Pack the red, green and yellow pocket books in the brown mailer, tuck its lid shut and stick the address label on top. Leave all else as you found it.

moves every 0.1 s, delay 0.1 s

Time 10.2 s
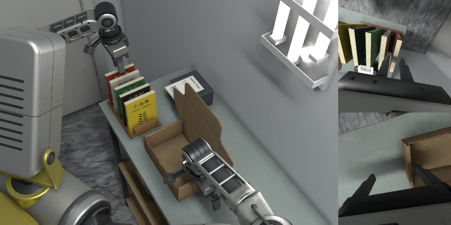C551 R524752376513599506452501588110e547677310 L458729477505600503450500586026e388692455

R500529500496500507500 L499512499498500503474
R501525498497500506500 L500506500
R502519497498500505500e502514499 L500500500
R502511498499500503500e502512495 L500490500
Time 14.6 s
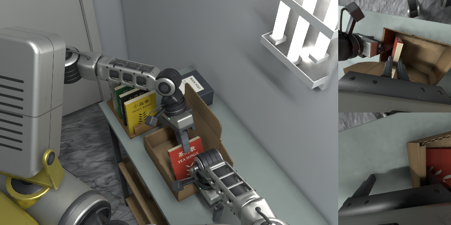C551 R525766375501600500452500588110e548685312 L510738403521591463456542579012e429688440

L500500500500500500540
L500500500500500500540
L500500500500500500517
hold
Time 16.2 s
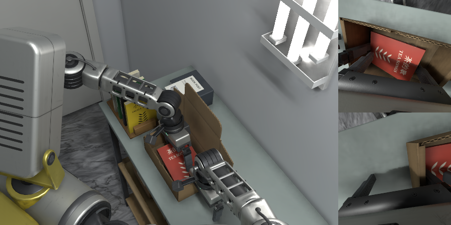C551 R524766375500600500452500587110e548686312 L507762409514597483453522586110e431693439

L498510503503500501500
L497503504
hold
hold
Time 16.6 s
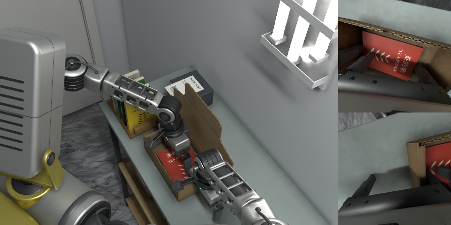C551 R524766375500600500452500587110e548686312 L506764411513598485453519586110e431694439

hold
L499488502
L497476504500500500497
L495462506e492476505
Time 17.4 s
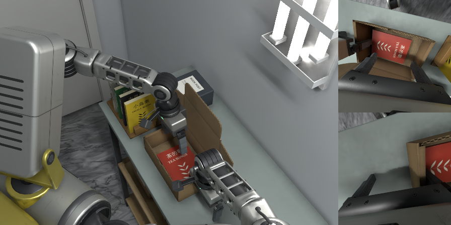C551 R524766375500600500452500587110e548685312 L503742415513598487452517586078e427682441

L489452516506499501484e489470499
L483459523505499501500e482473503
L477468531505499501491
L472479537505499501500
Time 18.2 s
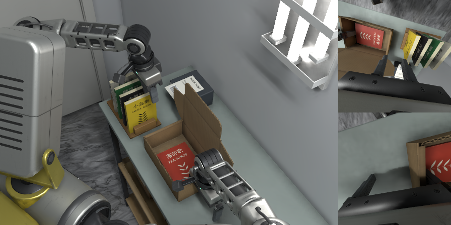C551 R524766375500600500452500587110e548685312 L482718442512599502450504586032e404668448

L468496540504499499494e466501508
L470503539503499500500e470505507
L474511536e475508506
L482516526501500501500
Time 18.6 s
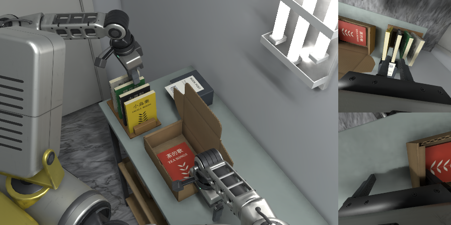C551 R524766375500600500452500587110e548685312 L469719458512599506449501586026e391670451

L491517515
L497511506
hold
L500500500
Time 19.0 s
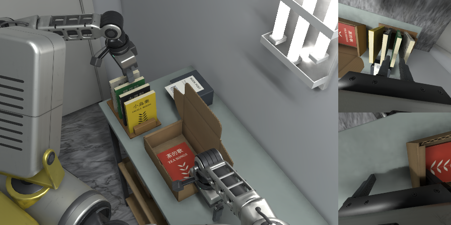C551 R524766375500600500452500587110e548685312 L467723462512599506449500586026e389672452

hold
L500502500
L500509500499500503500
L500516500498500506500
L500521499497500507500
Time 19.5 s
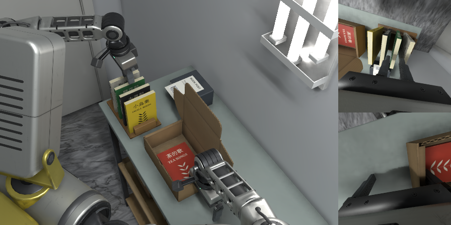C551 R524766375500600500452500587110e548685312 L467726462509599505449500586026e390673452

L499522499497500506500
L499518500497500504500
L500513500498500503500
L500507500499500502500
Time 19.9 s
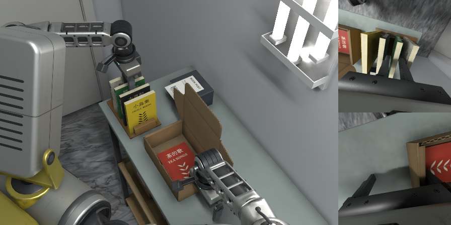C551 R524766375500600500452500587110e548685312 L467734462501600501449500586026e394677453

hold
hold
L500499500500500500474
hold
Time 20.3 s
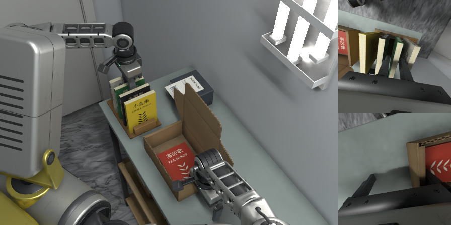C551 R524766375500600500452500587110e548685312 L467735462500600501449499586012e395677453

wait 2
L500498500
L500488499
L500475499
L500461500e501481495
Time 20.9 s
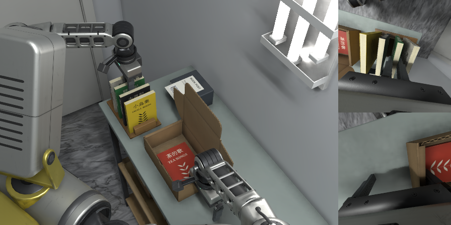C551 R524766375500600500452500587110e548685312 L466733462500600501449499586012e395677452

L500452501e503477493
L500447500e505477492
L500446499e506478491
L501446498e508477489
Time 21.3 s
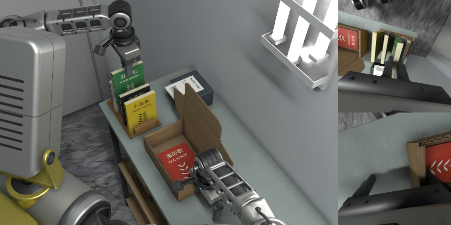C551 R524766375500600500452500587110e548685312 L467712462500600500449499586012e397666449

L504449494498500499500e509479488
L511460481494501496500
L519475468490502494500
L525493460489501494500
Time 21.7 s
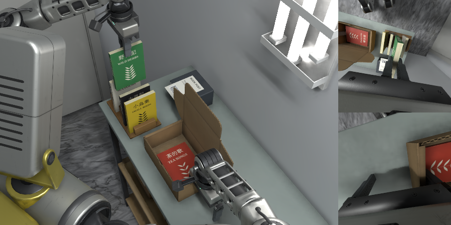C551 R524766375500600500452500587110e548685312 L470693456503600495450506587012e401660445

L529508457489501494500
L531517457491501495500e515508499
L531520459493500496500e517508498
L531522461495500497500e520508496
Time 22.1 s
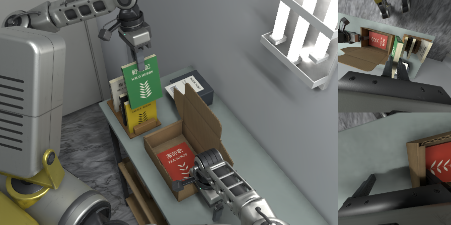C551 R524766375500600500452500587110e548685312 L482696439511597480453522585012e408663445

L531523462495500497500e522511496
L531523462495500497500e524510494
L531522462495500497500e525510492
L531522463495500498500e526511490
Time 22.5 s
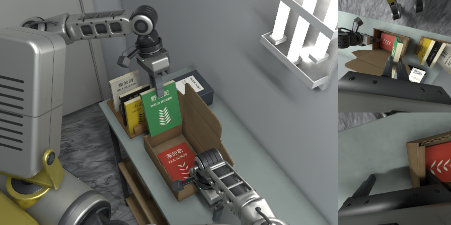C551 R524766375500600500452500587110e548685312 L495706422515595474454530583012e418667442

L529521465496500498500
L523517472497500498500
L516511480497500498500
L508505490
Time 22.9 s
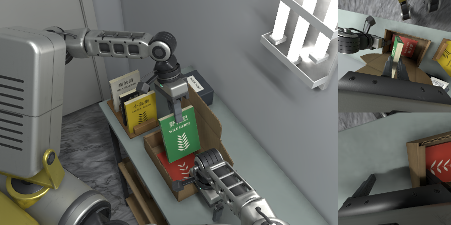C551 R525766375500600500452500587110e548685312 L506714410517594469454535582012e426671439

hold
hold
hold
hold
L501511499499500499500
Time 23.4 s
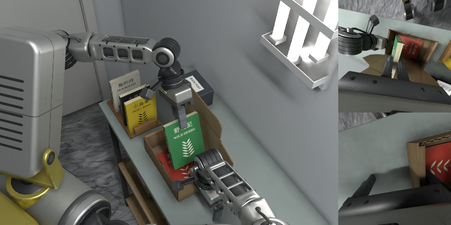C551 R524766375500600500452500587110e548685312 L508715407518593467455537581012e427672438

L502524496498499498500
L504535494497499499500
L505538492497500499500e504518502
L505534491498500499500
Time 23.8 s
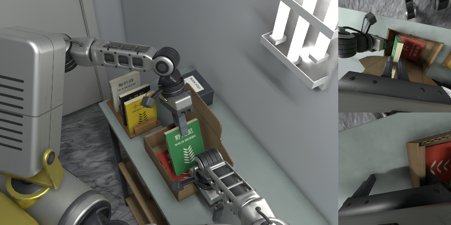C551 R524766375500600500452500587110e548685312 L509724406520592465455540580012e427677440

L503524492499500499540
L502512496499500499540
L501504499500500499540
L500500500500500500500
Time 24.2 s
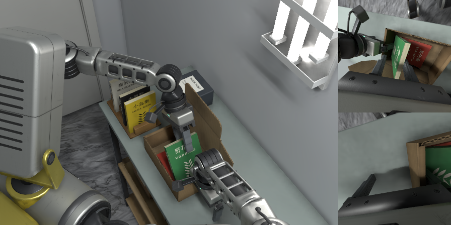C551 R524766375500600500452500587110e548685312 L510735403521591463456542579053e429683440

hold
L500500500
L500501501500500500516
L498508503502500498500
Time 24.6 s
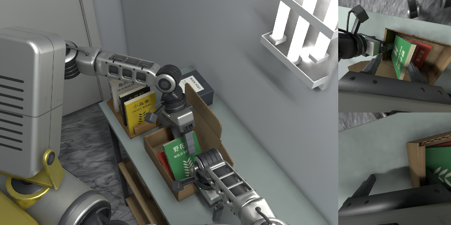C551 R524766375500600500452500587110e548685312 L510735403521591463455542579069e429683440

L497516506504500497514
L495523508506500500500
L495526509508499503510
L496529507508499504500
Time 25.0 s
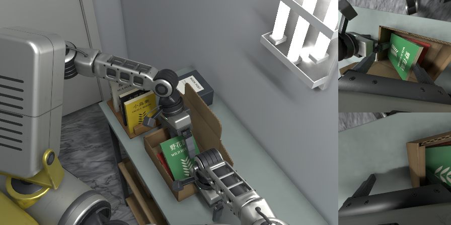C551 R524766375500600500452500587110e548685312 L509741405522592468456539581100e427684441

L497529507508500504500e507503495
L496529506507500504500e509503494
L497528505506500504500
L498524504505500503500
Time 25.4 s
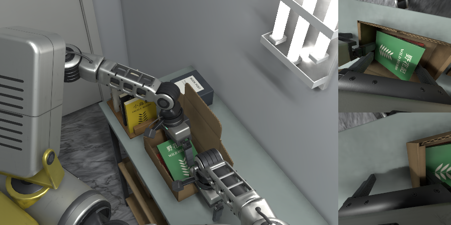C551 R524766375500600500452500587110e548685312 L507754409516597481453525585110e431687439

L498518503504500502500
L498510503503499501500
L498503504
L498499503500500500500
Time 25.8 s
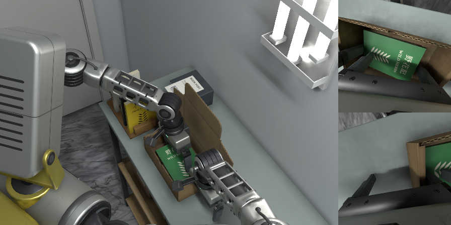C551 R524766375500600500452500587110e548685312 L506761410514598486452519586110e432688438

hold
hold
hold
L499488502
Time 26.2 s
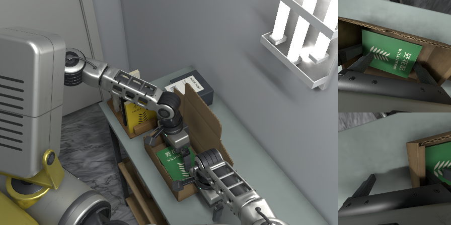C551 R524766375500600500452500587110e548685312 L506761411514598485452519586110e431688438

L497475504500500500497
L495462506501500500500
L493454508501500501482e489473503
L493449510502499501500e489469501
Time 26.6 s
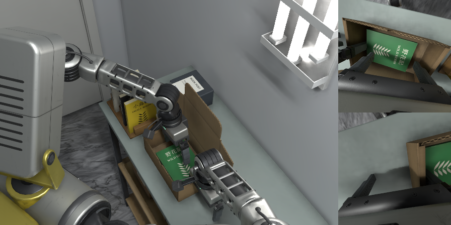C551 R524766375500600500452500587110e548685312 L505752412514598486452519586107e429684440

L492449512504499501476e491468498
L489452516506499502500
L485455521507499502484
L477464527507499501500
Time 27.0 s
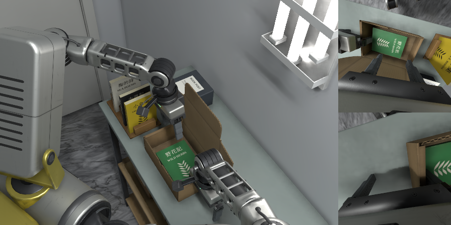C551 R524766375500600500452500587110e548685312 L500728419512599493451512586051e423668440

L470474533506499500488
L466483537506499500500e463489513
L464490538505499500491e462492512
L465500537505500500500e464498512
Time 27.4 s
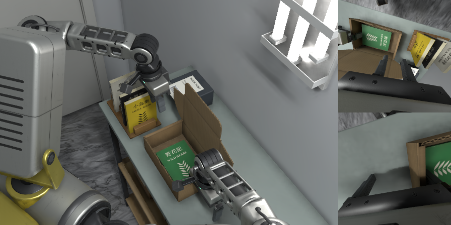C551 R524766375500600500452500587110e548685312 L489718431512599501449505586036e412664443

L469508535504500500500
L480514526
L489517516501500501500
L496512507
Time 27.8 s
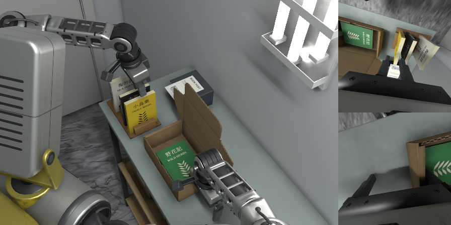C551 R524766375500600500452500587110e548685312 L476721445512599506449501586027e397666449

hold
hold
R499497500 L501509500498499503500
R499495499 L502518500496499506500
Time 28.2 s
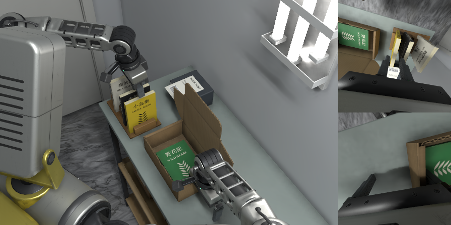C551 R524766375500600500452500587110e548685312 L476723447512599507449500586027e397666449

R500494499 L501523500496500507500
R500495499500499501500 L500522500497500506500
R499496500 L499518499497500505500
L499513499498500503500
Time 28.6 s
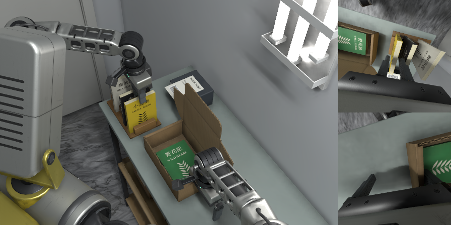C551 R524764374500600500451500587110e548685311 L476731447503600502449500586027e403671449

L500506500
L500502500
L500500500500500500500
L500500500500500500473
hold
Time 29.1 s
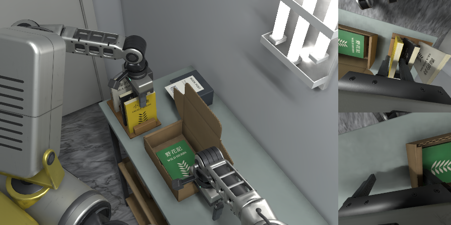C551 R524764374500600500451500587110e548685311 L476735446500600500449500586027e404673449

hold
hold
L500498500e501494498
L500487500e500490497
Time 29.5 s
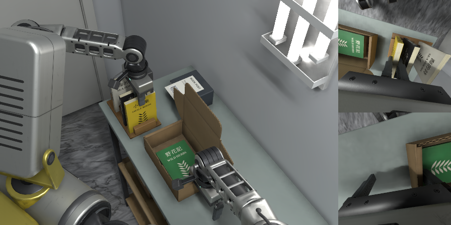C551 R524764375500600500451500587110e548685311 L476735446500600500449500586012e404672449

L500473500
L501459500
L502452498499500500500
L510454487497500499500
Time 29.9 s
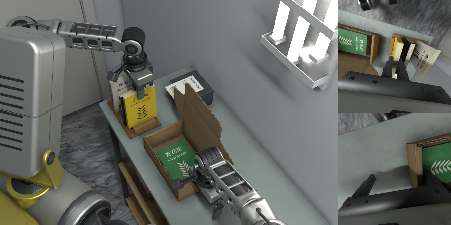C551 R524764375500600500451500587110e548685311 L476725447500600500449500586012e404668448

L520464475494500497500e515486489
L530483464492501495500e521494490
L535498458490501494500e524504492
L537507456489500494500e526509492
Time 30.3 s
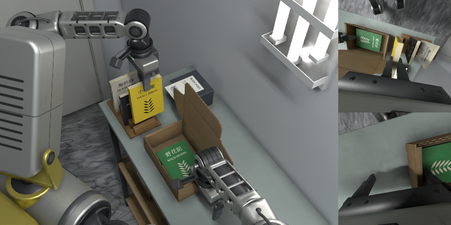C551 R524764374500600500451500587110e548684311 L483710437504600492449509586012e409662444

L537507456489500493500
L537507456489501493500
L535506458489501493500
L528505466491500495500
